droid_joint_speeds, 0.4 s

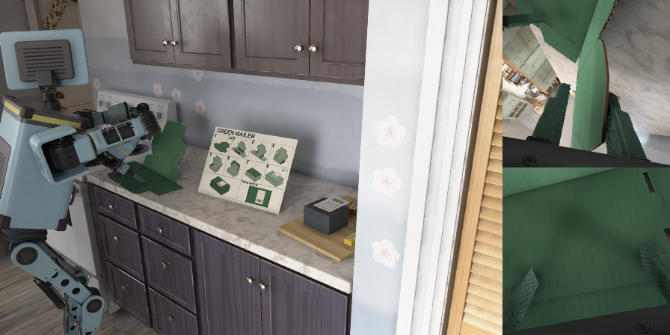R joints 121 0 -120 122 -135 88 -48, 409 15 18, 70 1 -72, 2 -100 0, 101. L joints 100 36 -72 58 -46 86 -56, 588 175 139, -19 -83 -52, 92 4 -40, 32. Torso joints 446. Base. Camera -346 -1856 765, 57 74 -35, 78 -62 -3

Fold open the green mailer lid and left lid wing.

[0.02, 0.01, 0.02, 0.01, 0.02, 0.01, -0.01, 0.09, 0.03, 0.05, 0.03, -0.15, 0.01, 0.17, -0.10, 0.71, 0.000, 0.000, 0.000, 0.000]
